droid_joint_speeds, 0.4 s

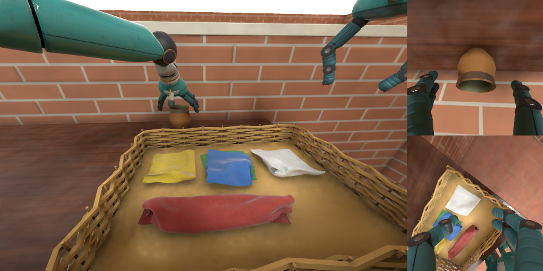R joints 118 75 -107 99 -67 76 -2, 470 -283 233, 0 0 -100, -74 -68 0, 60, tips 0 -39 146, 12 38 146, -12 38 147. L joints 84 27 -70 52 53 -57 -39, 730 100 99, 60 -1 -80, 0 100 -1, 126, tips 0 75 146, 12 -74 147, -12 -74 147. Torso joints 480. Base. Head 0 29. Camera 199 0 261, 88 0 -48, 0 -100 0

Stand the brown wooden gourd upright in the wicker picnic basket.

[0.00, 0.00, 0.00, 0.00, 0.00, 0.00, 0.00, 0.52, 0.000, 0.000, 0.000, 0.000, 0.000, 0.000, 0.000, 0.000, 0.000, -0.03, -0.28, 0.03, -0.59, 0.06, 0.26, -0.28, 0.02, 0.000, -0.009, 0.003, 0.000, 0.008, 0.001, 0.000, 0.008, 0.001, 0.000, 0.000, 0.000, 0.000, 0.00, 0.00]
